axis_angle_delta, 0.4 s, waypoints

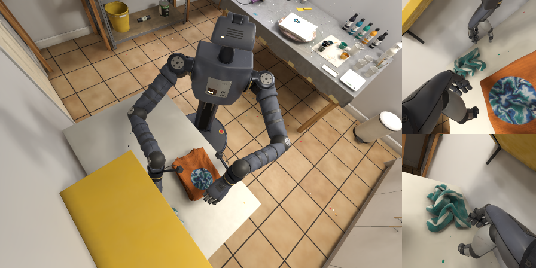R 707 -191 123, 20 3 -98, 98 6 20, 54, tips 14 12 125, 21 81 126, 4 82 125, -12 83 122, -28 85 109. L 629 47 157, 0 0 -100, -76 64 0, 42, tips 15 -18 124, 21 -75 125, 4 -75 125, -13 -75 122, -28 -78 109. Base. Camera 797 -97 1040, -46 6 -89, -14 98 13

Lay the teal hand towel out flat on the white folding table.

right position: 5.1 -2.8 -4.4; rotation: 0.13 -0.80 0.59 25.0; gripper: 5.4; thumb: 0.0 0.0 0.0; index: 0.0 0.0 0.0; middle: 0.0 -0.1 0.0; ring: 0.0 0.0 0.0; little: 0.0 -0.1 0.0
left position: 0.0 0.0 0.0; gripper: 4.2; thumb: 0.0 0.0 0.0; index: 0.0 0.0 0.0; middle: 0.0 0.0 0.0; ring: 0.0 0.0 0.0; little: 0.0 0.0 0.0
base: 0.0 0.0 0.0
